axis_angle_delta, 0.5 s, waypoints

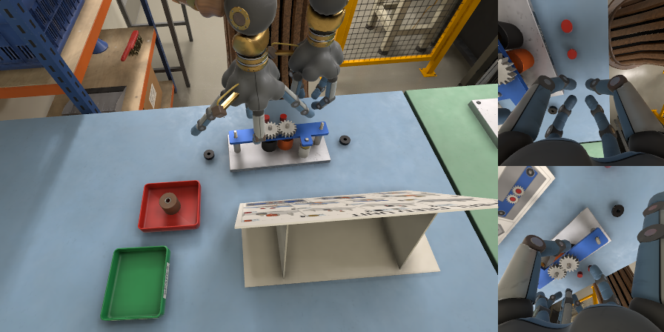R 539 -216 117, 1 0 -100, -100 5 -1, 61, tips 0 -40 179, 140 0 163, 0 40 179, -140 0 163. L 446 -36 73, 0 1 -100, -90 -44 0, 32, tips 0 26 179, 26 0 179, 0 -26 178, -26 0 179. Base. Camera 961 -308 630, -52 9 -85, 22 97 -3

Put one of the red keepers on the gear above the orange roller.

right position: -0.7 -12.8 -2.0; rotation: 0.01 0.01 -1.00 38.4; gripper: 6.1; thumb: 0.0 0.0 0.0; index: 0.7 0.0 -0.6; middle: 0.0 0.0 0.0; ring: -0.9 0.0 -0.8
left position: -0.3 -6.8 -2.8; rotation: -0.06 -0.04 1.00 11.7; thumb: 0.0 0.0 0.0; index: 0.0 0.0 0.0; middle: 0.0 0.0 0.0
base: 0.0 0.0 0.0
